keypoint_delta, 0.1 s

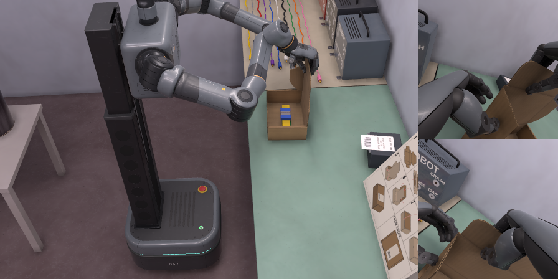R 295 1155 1551, 10 100 -1, 99 -10 -4, 0, tips 16 37 123, 24 50 124, 6 50 124, -13 50 121. L 286 1221 1625, -6 42 -91, -100 -1 6, 38, tips 16 -21 124, 26 -76 125, 6 -76 125, -15 -76 121. Base. Camera 2181, -5 69 72, 100 7 0

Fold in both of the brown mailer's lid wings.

R500499500496501500505500499t506535481i498480490m500491495r501493497 L498500478506500500492500501t501497500i499505500m500505500r500505500 B500500500
